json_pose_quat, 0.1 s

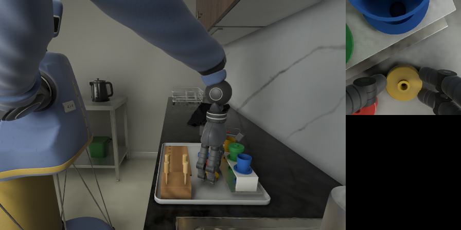R 705 -334 886, -1 0 -100, -61 -79 0, 41, tips 0 -33 176, 15 29 178, -15 30 178. Base. Camera 525 -839 1219, 9 96 -26, 100 -9 1
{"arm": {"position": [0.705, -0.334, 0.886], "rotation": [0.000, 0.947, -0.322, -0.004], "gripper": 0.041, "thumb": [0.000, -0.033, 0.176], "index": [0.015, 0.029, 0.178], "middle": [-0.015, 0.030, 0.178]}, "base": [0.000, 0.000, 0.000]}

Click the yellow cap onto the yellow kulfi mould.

{"arm": {"position": [0.707, -0.331, 0.904], "rotation": [0.000, 0.943, -0.332, -0.004], "gripper": 0.026, "thumb": [0.000, -0.022, 0.174], "index": [0.015, 0.022, 0.176], "middle": [-0.015, 0.021, 0.176]}}
